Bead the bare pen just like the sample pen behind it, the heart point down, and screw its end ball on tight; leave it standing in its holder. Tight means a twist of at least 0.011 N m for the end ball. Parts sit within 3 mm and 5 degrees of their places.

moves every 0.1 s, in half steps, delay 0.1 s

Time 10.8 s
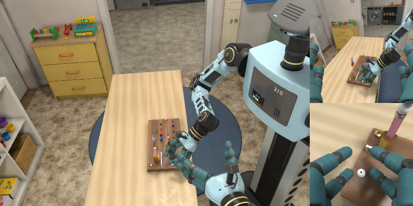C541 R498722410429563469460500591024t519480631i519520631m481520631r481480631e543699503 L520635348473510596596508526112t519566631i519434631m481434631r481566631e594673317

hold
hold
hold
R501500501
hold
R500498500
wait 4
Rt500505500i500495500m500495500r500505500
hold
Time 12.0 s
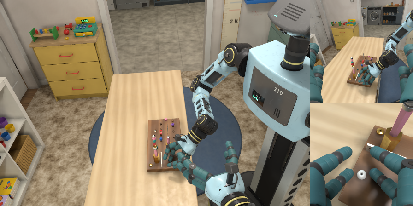C541 R497724410429563469460500591024t519480631i519520631m481520631r481480631e543699503 L520635348473510596596508526112t519566631i519434631m481434631r481566631e594673317

Rt500506500i500495500m500495500r500505500
Rt500506500i500495500m500495500r500505500
Rt500506500i500495500m500495500r500505500
Rt500506500i500495500m500495500r500505500
Rt500506500i500495500m500499500r500501500
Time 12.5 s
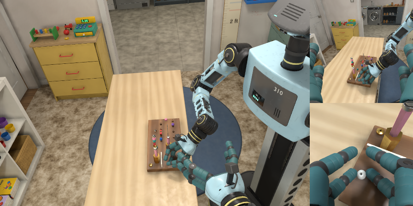C541 R497724410429563469460500591007t519489631i519512631m481514631r481486631e543699503 L521635348473510596596508526112t519566631i519434631m481434631r481566631e595673317

Rt500506500i500495500m500500499r500500499
Ri500495500m500500499r500500499
Ri500495500
R501486501t500503498i500495498m500493498r500507498
R501460501t500506497i500492496m500490497r500510497
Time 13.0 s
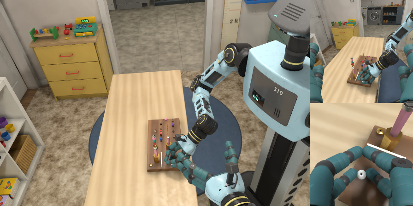C541 R497724410429563469460500591000t519494632i519508632m481514631r481486631e543699503 L520635348473510596596508526112t519566631i519434631m481434631r481566631e594673317

R500436497500494500500m500490497
R497426491500480500500i500492496m500490497r500510497
R496424484500468500500e461468515
R493422481499458501500
R492420480499454501500
